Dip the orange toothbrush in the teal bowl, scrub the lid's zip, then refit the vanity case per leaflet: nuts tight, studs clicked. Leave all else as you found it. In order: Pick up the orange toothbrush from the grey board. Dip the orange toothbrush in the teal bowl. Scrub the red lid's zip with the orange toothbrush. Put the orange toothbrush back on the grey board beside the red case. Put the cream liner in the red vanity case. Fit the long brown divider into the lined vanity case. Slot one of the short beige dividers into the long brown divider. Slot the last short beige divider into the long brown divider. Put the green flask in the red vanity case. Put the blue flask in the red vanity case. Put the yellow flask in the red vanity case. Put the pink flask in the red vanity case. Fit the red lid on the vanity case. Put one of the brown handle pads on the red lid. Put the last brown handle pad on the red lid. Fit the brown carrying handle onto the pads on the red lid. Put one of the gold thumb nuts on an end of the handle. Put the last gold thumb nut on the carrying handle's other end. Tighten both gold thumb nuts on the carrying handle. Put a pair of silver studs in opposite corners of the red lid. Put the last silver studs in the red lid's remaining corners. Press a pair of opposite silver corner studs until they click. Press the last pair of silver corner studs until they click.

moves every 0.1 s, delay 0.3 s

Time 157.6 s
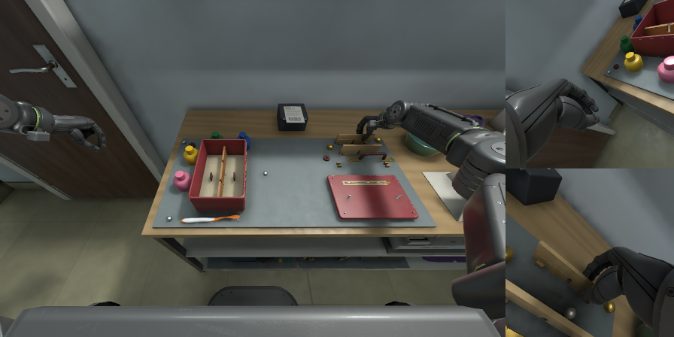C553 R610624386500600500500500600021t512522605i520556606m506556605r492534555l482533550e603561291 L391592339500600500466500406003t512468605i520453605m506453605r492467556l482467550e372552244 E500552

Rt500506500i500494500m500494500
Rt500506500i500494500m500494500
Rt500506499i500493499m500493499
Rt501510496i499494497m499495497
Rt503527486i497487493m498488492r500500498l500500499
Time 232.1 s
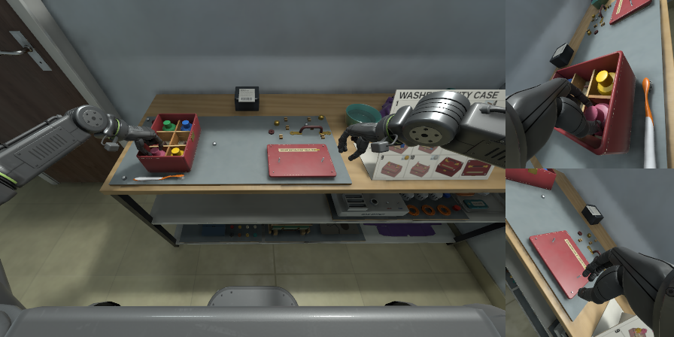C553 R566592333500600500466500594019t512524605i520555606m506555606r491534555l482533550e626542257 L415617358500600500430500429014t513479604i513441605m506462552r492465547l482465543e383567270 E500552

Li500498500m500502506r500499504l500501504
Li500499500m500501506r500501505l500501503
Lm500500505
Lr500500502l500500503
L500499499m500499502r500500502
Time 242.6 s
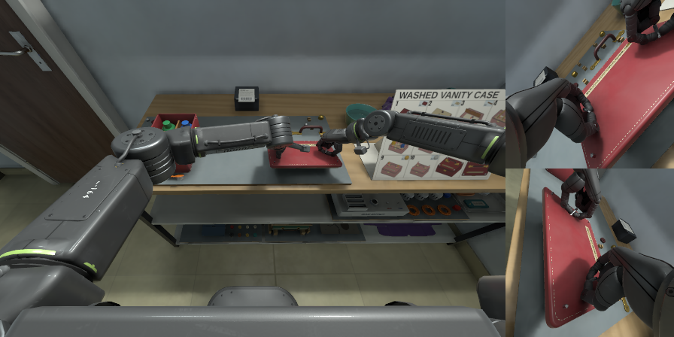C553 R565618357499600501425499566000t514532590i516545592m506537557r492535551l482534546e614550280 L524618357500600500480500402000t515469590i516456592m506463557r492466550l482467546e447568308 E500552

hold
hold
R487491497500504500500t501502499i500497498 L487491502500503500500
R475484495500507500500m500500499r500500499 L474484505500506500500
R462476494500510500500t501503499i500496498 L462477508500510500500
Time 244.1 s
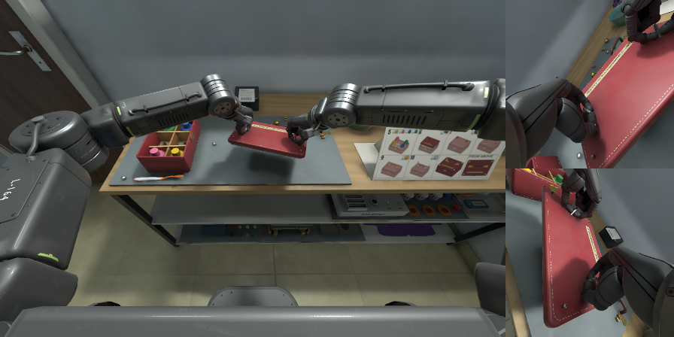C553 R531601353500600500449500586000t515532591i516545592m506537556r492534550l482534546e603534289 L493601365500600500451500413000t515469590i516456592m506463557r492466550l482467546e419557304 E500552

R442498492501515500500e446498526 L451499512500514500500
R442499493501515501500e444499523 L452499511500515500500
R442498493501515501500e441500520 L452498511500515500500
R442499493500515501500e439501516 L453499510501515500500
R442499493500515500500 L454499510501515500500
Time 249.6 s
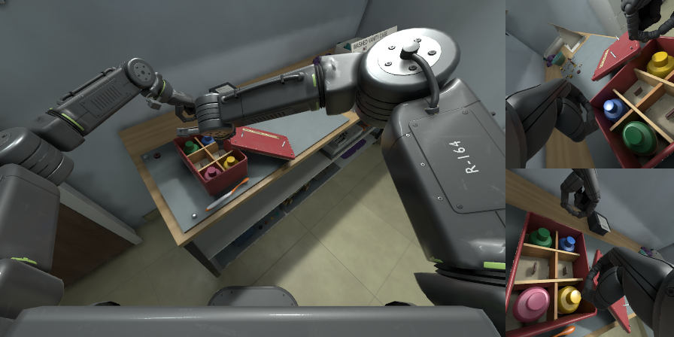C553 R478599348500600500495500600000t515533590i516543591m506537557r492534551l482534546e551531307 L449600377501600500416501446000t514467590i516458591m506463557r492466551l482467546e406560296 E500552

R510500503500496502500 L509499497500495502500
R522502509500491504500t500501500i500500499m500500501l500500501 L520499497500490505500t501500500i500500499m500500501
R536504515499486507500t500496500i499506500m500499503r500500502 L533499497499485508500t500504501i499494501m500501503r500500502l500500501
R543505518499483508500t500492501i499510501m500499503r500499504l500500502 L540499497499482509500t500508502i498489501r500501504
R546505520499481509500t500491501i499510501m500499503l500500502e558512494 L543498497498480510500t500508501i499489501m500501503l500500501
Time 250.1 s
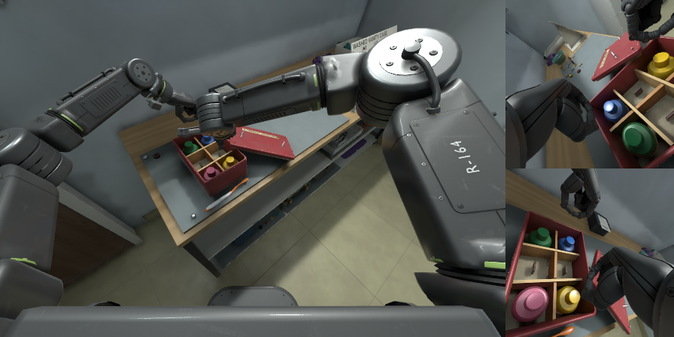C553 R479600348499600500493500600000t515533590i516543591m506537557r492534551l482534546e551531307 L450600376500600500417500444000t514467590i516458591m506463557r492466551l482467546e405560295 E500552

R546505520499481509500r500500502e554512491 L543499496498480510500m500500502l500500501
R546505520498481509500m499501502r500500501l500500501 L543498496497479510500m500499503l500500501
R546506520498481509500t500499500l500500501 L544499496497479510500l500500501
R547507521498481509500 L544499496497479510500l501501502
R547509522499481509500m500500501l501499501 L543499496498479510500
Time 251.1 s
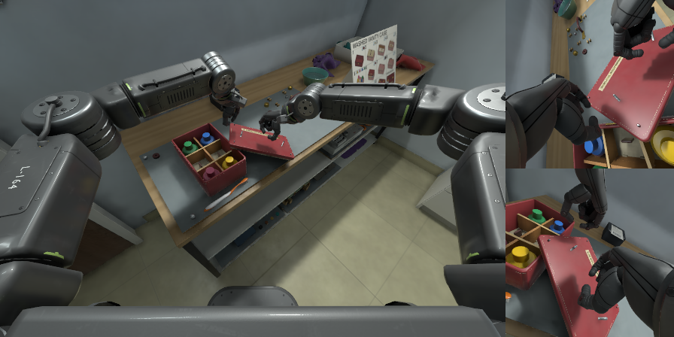C553 R514606365477597488443497582009t515524591i515555592m505536562r492534555l482533550e589544301 L483600374475596484465476410009t515476591i515445592m506464563r492467555l483468550e428550307 E500552

R530519513498486506500 Le518499501
R518512507499490504500 L501501498
hold
hold
R500500499
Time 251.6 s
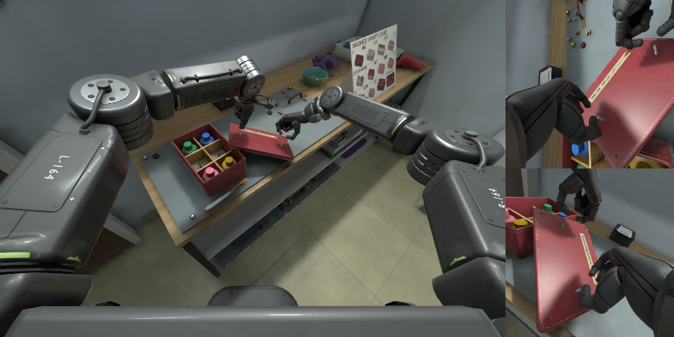C553 R530615373471593477426493567009t515524591i515555592m505536562r492534555l482533550e588562300 L492603373471593476482470406009t515476591i515445592m506464563r492467555l482467550e445545309 E500552

hold
hold
R496507496 L496507496500499500500
R493513493 L493514494500499501500
R492517492 L491517493
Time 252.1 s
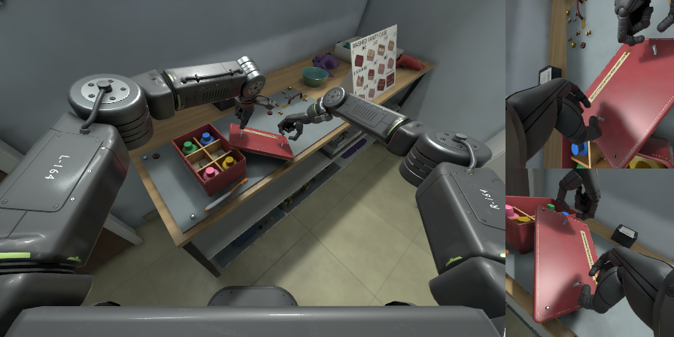C553 R531616374471593476424493565009t515524591i515555592m505536562r492534555l482533550e587565301 L493603373471593476482471406009t515476591i515445592m506464563r492467555l482467550e446545310 E500552

R493516493 L492516494
R494515494 L493514494
R495512495 L495513495
R496508496 L497509496
R498504497
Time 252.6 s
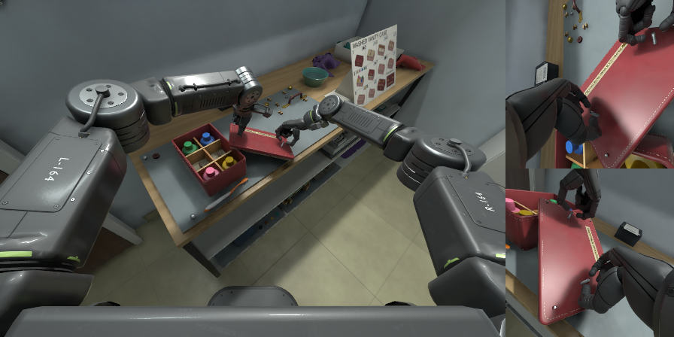C553 R529621372471593476424493565009t515524591i515555592m505536562r492534555l482533550e587567301 L490609371471593476483470406009t515476591i515445592m506464563r492467555l482467550e443547310 E500552

L499501498
Rt500503500i500497500 Lt500497500i500503500
Rt500505500i500495500 Lt500495500i500505500
R499500498 Li500505500
Ri501495500 L499500499i501505500
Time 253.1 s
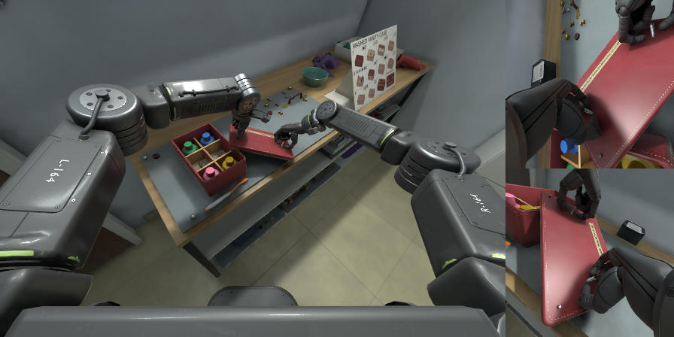C553 R528624371471593476424493565008t515524591i515554592m505536562r492534555l482533550e586569300 L489612370471593476483470406009t515476591i515445592m506464563r492467555l482467550e442549310 E500552

Ri501495500 Li501505500
Rt500501500 Lt500499500i501505500
Rt500503500i500495500 Lt500497500i500505500
Rt500504500i500496500 Lt500496500i499500500
Rt500504500i500498500 Lt500495500i500499500
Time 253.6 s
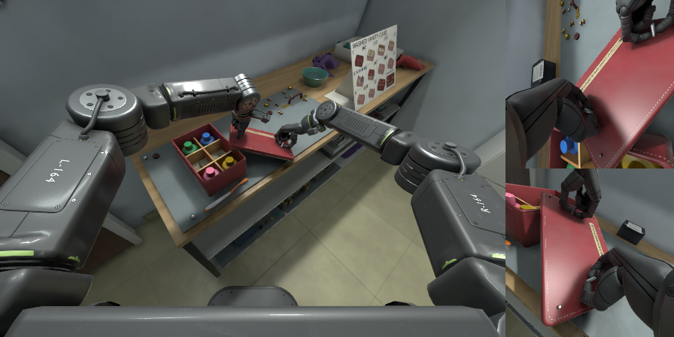C553 R528625371471593476424493565000t515529591i516547591m505536562r492534555l482533550e586569300 L489612370471593476483470406000t515471591i516453592m506464563r492467555l482467550e442549310 E500552

Rt500501499i500499499m500500499 Lt500499499i500502499
Rt500502498i500497498m500500498r500500498l500500498 Lt500499498i501505498m500500498r500499498l500500498
Rt501503498i501496498m500500497 Lm500500497r500500498
Rm500500497r500500497 Lt501498498r500500497
Rm500500497l500500498 Lm500500497l501500498
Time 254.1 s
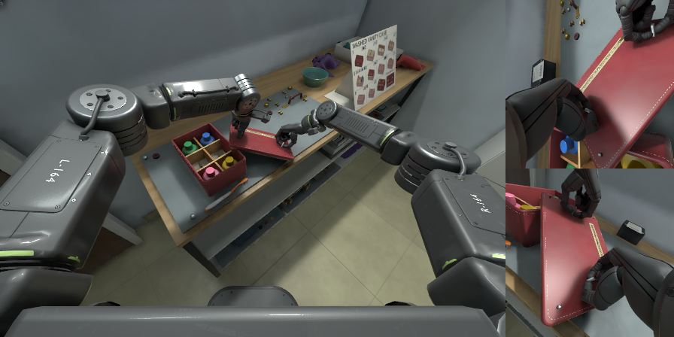C553 R528624371471593476424493565000t514531591i516545592m505536562r492534555l482533550e587569300 L489612370471593476483470406000t515468591i516454592m506463563r492467555l482467550e442549310 E500552

Lt500497499m500500497r500500498
Rm500500498r500501498l500501498
Lm500500498r499499499l500499499
R500497499501500499500 L499498498501500499500
R500493499502500498500 L498495498502500498500
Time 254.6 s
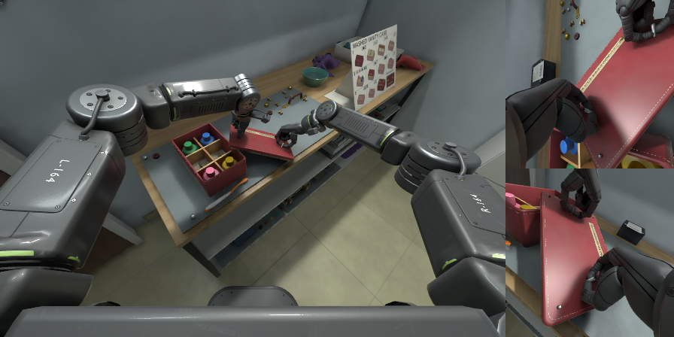C553 R528625371471593476424493565000t515531591i516544592m505536558r492533552l482533547e587569300 L489612370471593476483470406000t515469590i516456591m506463558r492466552l483467547e442549310 E500552

R500488499502501497500 L498492498503500497500
R500485498503501496500 L498490498503500496500
R500483498504501495500 L498490498504501495500
R500480499505500493500 L498490499505501493500
R500477499506501492500e506477500 L498488498506501492500
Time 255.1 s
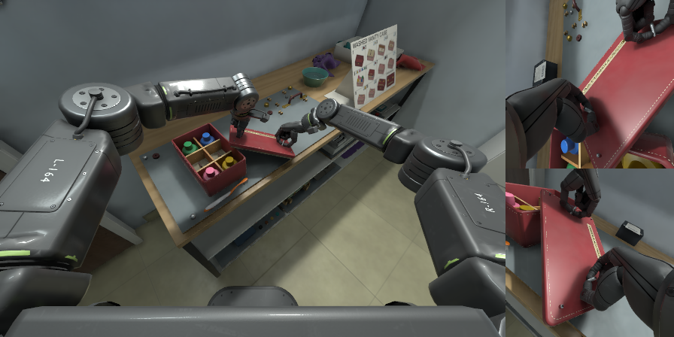C553 R528622371473594478424493565000t515531591i516544592m505536557r492534551l482534546e588568300 L489611370473594478482473405000t515469591i516456592m506463556r491466551l482466546e440548309 E500552

R500475499507501491500 L497487498507501491500
R500473498507501491500 L498487498508501491500
R501473498507501490500 L498487498507501490500e479496494
R500473498507501490500 L498488499507501490500e482496495
R500474498507501491500 L498488499507501490500
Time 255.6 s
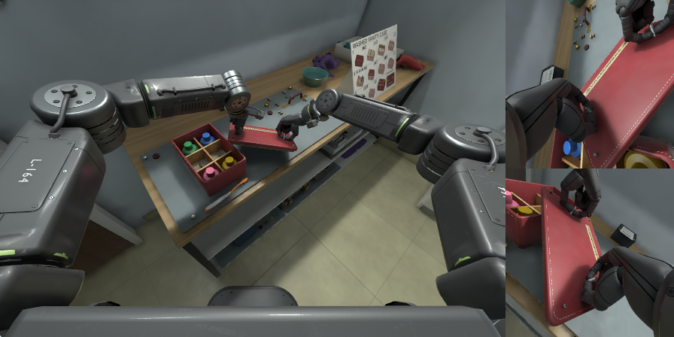C553 R529614371483598486424496565000t515531591i516544592m505536557r492534551l482534546e591560299 L489607370482597486479483404000t514469590i516456592m506463556r491466551l482466546e433546308 E500552

R499476498507501491500 L498488499507501491500
R500478498506501492500 L499489499506501492500
R500483498505500494500 L499491499505501494500
R500490498
hold
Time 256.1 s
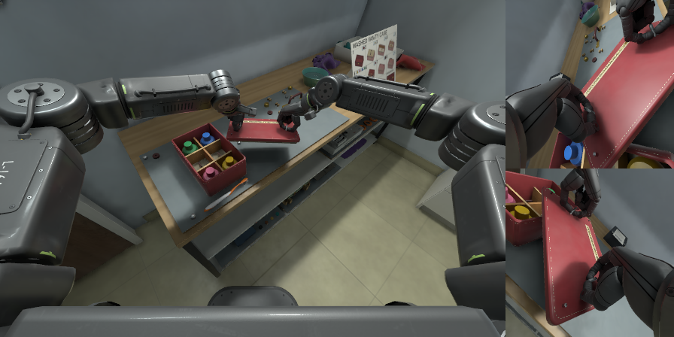C553 R530604371497600497425499566000t515531591i516544592m505536557r492534551l482534546e593549299 L489602371496600497476496403000t514469590i516456592m506463556r491466551l482466546e424545306 E500552

hold
R500498499
hold
hold
hold
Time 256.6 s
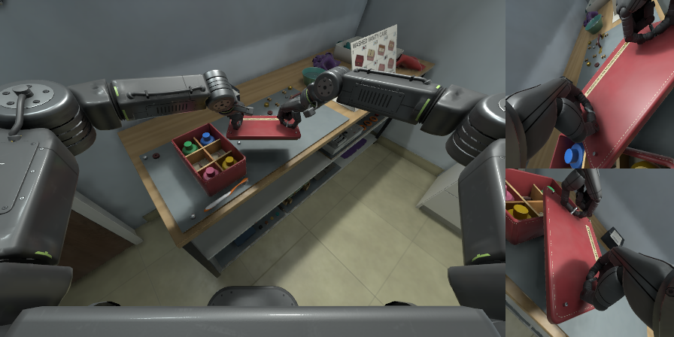C553 R530601371501600500425500566000t515531591i516544592m505536557r492534551l482534546e593546298 L489600371500600500475500403000t514469590i516456592m506463556r491466551l482466546e421545305 E500552

L500499498
hold
hold
Lt501498499i501503498r500499499l500500499
Lt500497499
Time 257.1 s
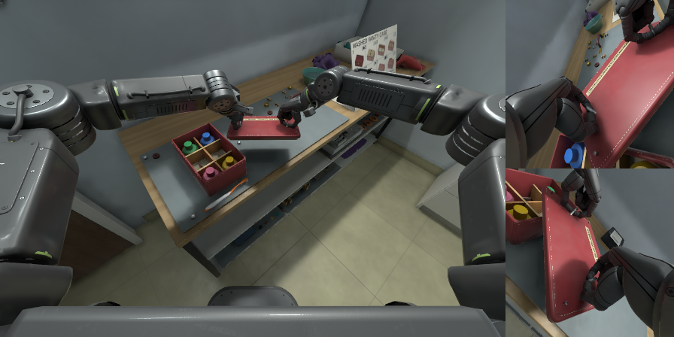C553 R530600371500600500425500566000t515531591i516544592m505536557r492534551l482534546e593546298 L489600371500600500475500403000t515469590i516456592m506463556r491466551l482466546e421545305 E500552

hold
Lt500498499i500502500
Li500502500
Ri500495496 Lt501501503i499497505m499500503
Lt500513512i498482514m499499520r500500501
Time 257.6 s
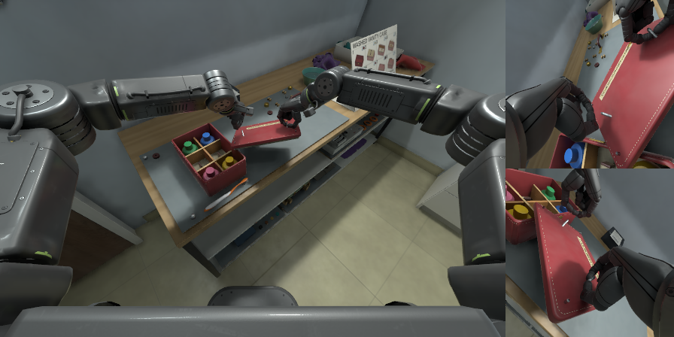C553 R530601371501600500425500566000t515531591i516545593m505536557r492534551l482534546e593546299 L489600371500600500475500403000t514467590i517458590m506463556r491465550l482466545e421545305 E500552

Lt495529515i498464515m498484540r500500502l500500501
Lt499536511i503459508m500457544r500500503
Lt500528503m500453529l500500501
Lt501517498i505486497l500500501
Lt500509498m501483500r500500502l500500501
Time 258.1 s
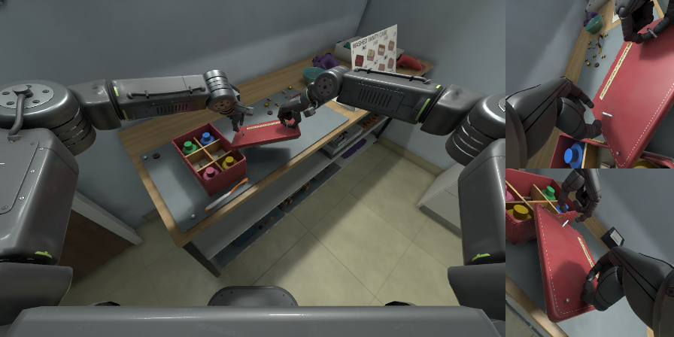C553 R530601371501600500425500566000t515531591i515545593m505536557r492534551l482534546e593546299 L489600371500600500475500403027t512485604i514432607m504459586r491465551l482466546e421545305 E500552

Lm501490500l500500501
Ll500500501
Lr500501501l500500501
Lt500498501i500503501m500503500r500501501l501501503
L499499500497500498500t500492501i500508501m500510500
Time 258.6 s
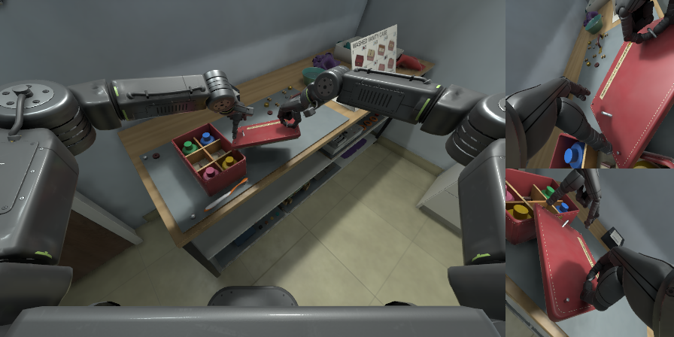C553 R530601371501600500425500566000t515531591i515545593m505536557r492534551l482534546e593546299 L489600371500600500475500403080t513510603i520411604m505412605r491465554l481466547e421545305 E500552

L499498501494500496500t500489501i500512501m500511500
L499496502491500494500t500488501i500511500m500511500
L499495502490501493500i500510500m500511500
L499496502489501492500i500511500m500512500
L499496502489501492500t500497498i500511500m500512500
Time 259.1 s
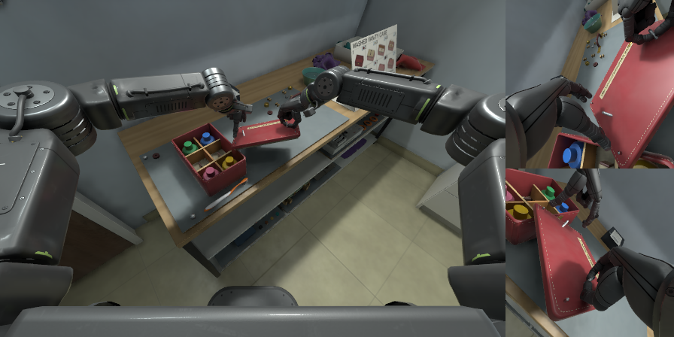C553 R530601371501600500425500566000t515531591i515545593m505536557r492534551l482534546e593546299 L489600371502600496475497403070t513503604i520421606m505420605r492466555l482468550e421545305 E500552

L499496502490500493500t500493499i500511500m500512500
L499496502490500493500t500490500i500511500m500511500
L498496502490500493500t500489500i500506500m500506500
L498496501491500494500t500489500i500505500m500504500
L499497500494500496500t500496500
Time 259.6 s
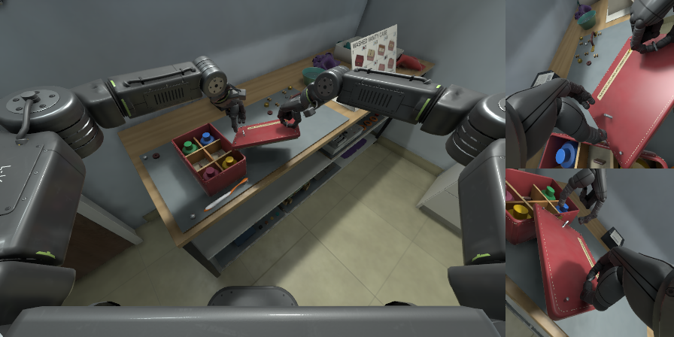C553 R530601371501600500425500566000t515531591i516545593m505536557r492534551l482534546e593546298 L489599372513597480473484405042t513492605i520437606m505438606r492466555l482468550e422547305 E500552

Lt500497499i500504499m500504499r500500499l500500499
L500499499499500499500t500498500i500501500m500501500r500501500
Li500501500m500501500
Lt500495499i500502499m500502499r500500499l500499499
Lt500497500i500499500m500499500r500499500l500500501
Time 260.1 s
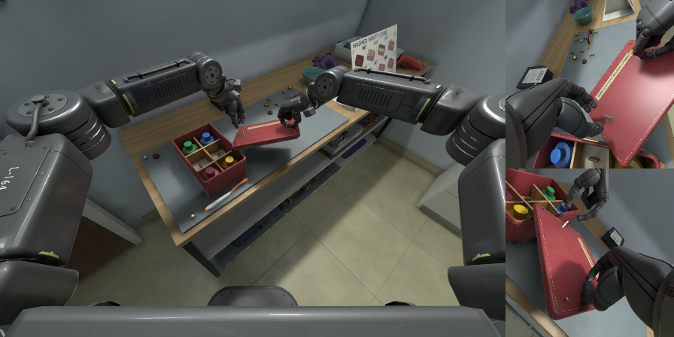C553 R530601371501600500425500566000t515531591i516545593m505536557r492534551l482534546e593546298 L489598372519594471472477407024t513482604i520445605m505445605r492466555l482467550e424549306 E500552

L500502498501501500500l500500501
Rt500502499i501495496 L501508498501502500500r500500501
L501513497501502500500
L502514496501502500500
L502514495t500495500i500505500m500505500
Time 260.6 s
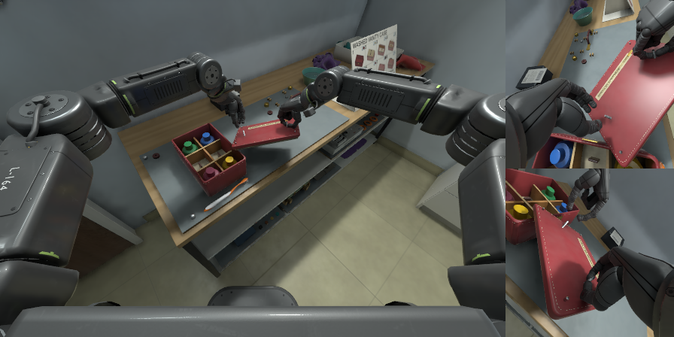C553 R530601371501600500425500566000t515531591i516545593m505536557r492534551l482534546e593546299 L489598372519594471471477407021t513478604i520444605m505444605r492466555l482467550e424549306 E500552

L502513495
L501510496t500495500i500506500m500505500
L501506497t500495500i500506500m500505500
Li500506500m500505500
Lt499496500i500506500m500505500
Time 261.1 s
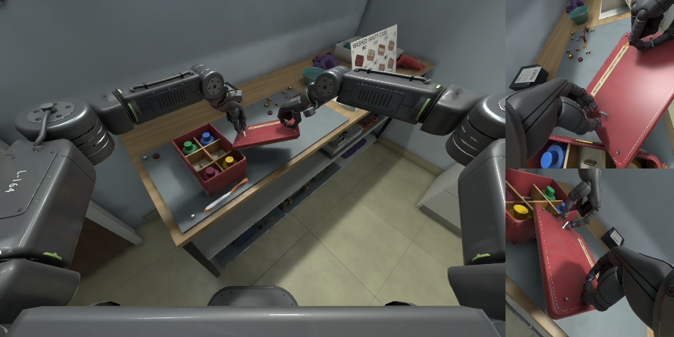C553 R530601371501600500425500566000t514531591i516545592m505536557r492534551l482534546e593546298 L490604371519594471469478408013t513474605i520448606m505448605r492466556l482467550e424553306 E500552

Lt499495500i500506500m500506500
Lt500495500m500505500
Lt500495500
Lt500497499i499503499m500502499
Lt501494498i499504498m500504498r500500498l501500498
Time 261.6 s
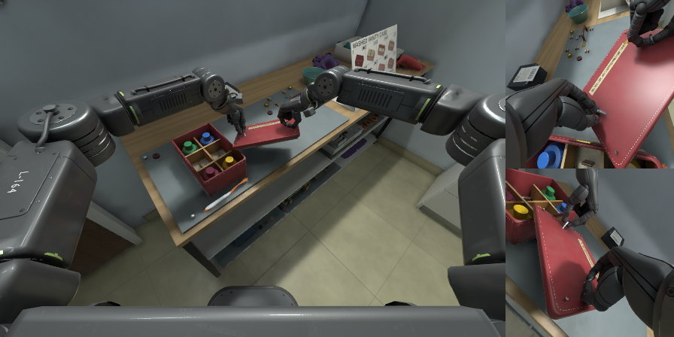C553 R530601371501600500425500566000t514531591i516545592m505536557r492534551l482534546e593546298 L490605371519594471469478408000t512468605i520456606m505455606r492466556l482467550e424553306 E500552

R500499498502500502500 L499497497502500502500i499503499e500493500
R500500496504500504500 L499496496505500504500r500500497e499490500
R500501495506500505500 L499494496506499505500l500500498e498489499
R500502495507499506500e510503494 L499494495507499505500r500500498e497492498
R499503495507499506500e509503494 L498494495507499505500r500499498l500499499
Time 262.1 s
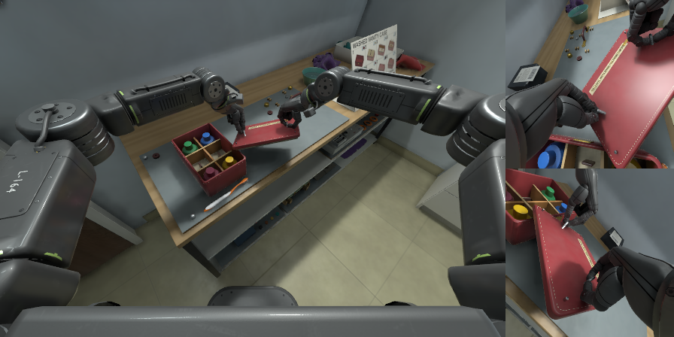C553 R530601371500600501425499566000t514531591i516545592m505536557r492534551l482534546e594546298 L490605371518594472469478407000t513465604i520458605m506458605r492466554l482467549e424553306 E500552

R497503495507499506500e508506495 L497495495506499506500m499502499l500499499
R494504494507499506500 L495496494506500506500
R493503494506499506500 L493496493506500506500
R491504493506500506500 L491497492506500505500
R491503493506500506500 L491497492506499505500
